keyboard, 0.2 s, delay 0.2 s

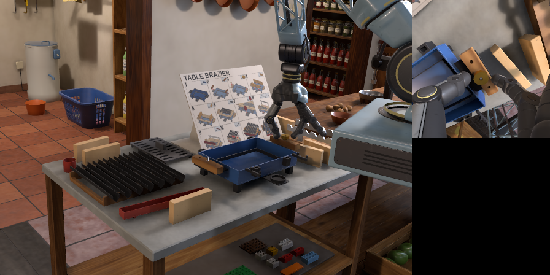R 296 491 1489, 1 100 -1, 99 -1 12, 36, tips 0 -31 176, 30 122 160, 0 29 178, -30 120 161. Base. Camera 599, 2 33 94, 100 -5 0

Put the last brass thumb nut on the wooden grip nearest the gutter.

> d19 r7 w28 q8 thumb 0 -1 -1 ring 0 2 -2
